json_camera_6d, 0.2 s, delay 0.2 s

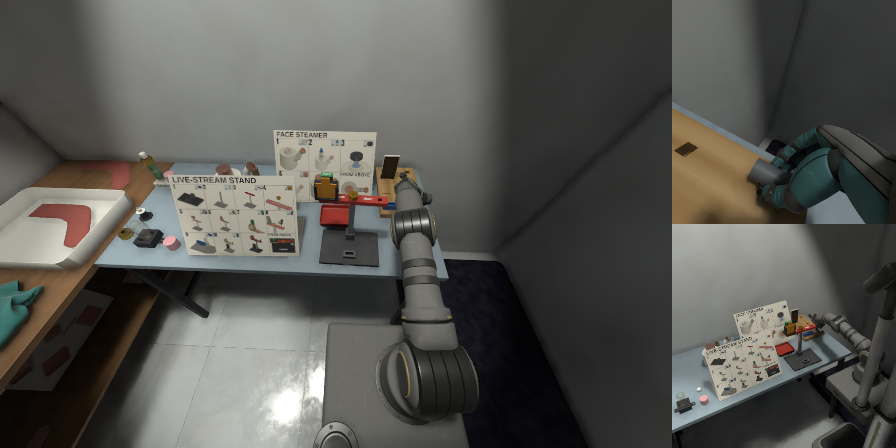R 348 -92 949, 2 19 98, 100 4 -3, 19, tips 13 21 104, 20 53 106, 5 53 106. Base. Head 2 52. Camera 1543, 0 -62 -78
{"arm": {"position": [0.348, -0.092, 0.949], "rotation": [0.043, -0.980, 0.193, 0.999, 0.039, -0.025], "gripper": 0.019, "thumb": [0.013, 0.021, 0.104], "index": [0.020, 0.053, 0.106], "middle": [0.005, 0.053, 0.106]}, "base": [0.000, 0.000, 0.000], "head": [0.039, 0.900]}

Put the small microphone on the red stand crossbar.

{"arm": {"position": [0.347, -0.098, 0.942], "rotation": [0.043, -0.980, 0.193, 0.999, 0.039, -0.025], "gripper": 0.002, "thumb": [0.014, 0.038, 0.100], "index": [0.019, 0.048, 0.104], "middle": [0.005, 0.045, 0.103]}, "base": [0.000, 0.000, 0.000], "head": [0.037, 0.897]}
